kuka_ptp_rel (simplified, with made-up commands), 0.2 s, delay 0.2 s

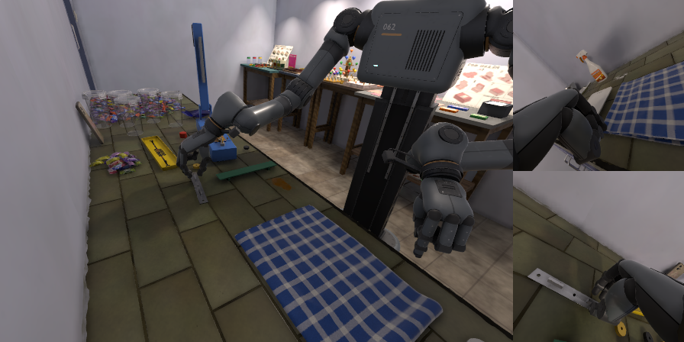R joints 31 18 -14 64 -5 -61 50, 712 -320 30, 6 -3 -100, 87 -49 6, 13, tips 17 32 123, 25 62 125, 6 62 124, -13 40 66. L joints 15 43 -43 105 -15 -71 84, 599 253 71, 30 15 -94, -85 -40 -34, 0, tips 24 -44 81, 24 -47 124, 6 -44 75, -13 -41 67. Torso joints 659. Base. Camera 1031 228 395, -64 -59 -50, -69 72 4

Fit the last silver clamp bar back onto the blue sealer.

R: PTP_REL {A1 0.34, A2 -0.15, A3 -0.19, A4 -1.45, A5 -0.08, A6 1.00, A7 0.29}
R: GRIP(7.3)
R: SET_thumb({thumb_x -0.9, thumb_y 3.8, thumb_z -0.4})
R: SET_index({index_x -0.4, index_y -5.6, index_z -0.7})
R: SET_middle({middle_x 0.0, middle_y -4.1, middle_z 0.0})
L: PTP_REL {A1 0.19, A2 -0.14, A3 -0.07, A4 -0.29, A5 0.07, A6 0.04, A7 -0.05}
